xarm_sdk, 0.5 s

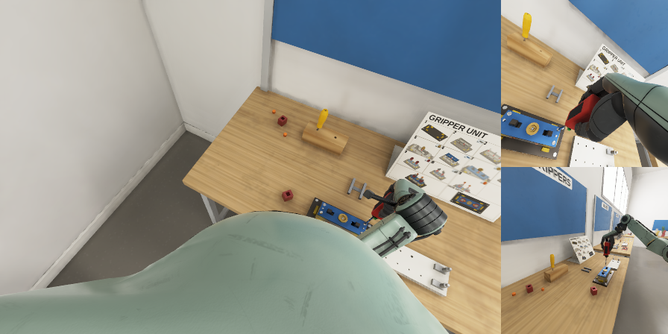R 467 -326 226, 1 -2 -100, 90 -44 2, 35, tips 17 27 148, 31 80 150, 8 82 150, -13 52 67. Base. Camera 93 17 942, 49 12 -86, 24 -97 0
arm.set_servo_cartesian([467.1, -325.7, 226.2, 179.1, 0.9, 63.7])
arm.set_gripper_position(260)
arm.move_thumb(16.6, 26.7, 148.3)
arm.move_index(30.7, 80.1, 150.0)
arm.move_middle(8.1, 82.0, 150.0)
arm.move_ring(-13.4, 51.5, 67.1)
base.move(0.0, 0.0, 0.0)

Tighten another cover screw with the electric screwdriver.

arm.set_servo_cartesian([467.2, -324.8, 215.5, 179.4, 0.7, 63.7])
arm.set_gripper_position(151)
arm.move_thumb(22.8, 64.7, 136.3)
arm.move_index(28.3, 59.6, 144.2)
arm.move_middle(7.0, 62.5, 142.3)
arm.move_ring(-13.3, 50.6, 67.8)
base.move(-0.1, 0.0, 0.0)
